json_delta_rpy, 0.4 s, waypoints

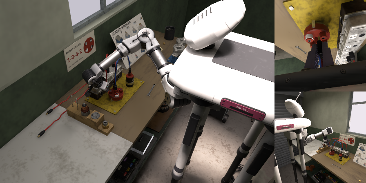R 697 -41 148, -1 -56 -83, 100 1 -2, 11. Base. Camera 30 824 1145, 34 -65 -68, -87 -49 4

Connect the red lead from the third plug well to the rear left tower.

{"arm": {"position": {"x": 9.0, "y": -52.7, "z": -13.2}, "rotation": {"roll": -0.9, "pitch": -1.5, "yaw": -0.8}, "grip": 0.00}}
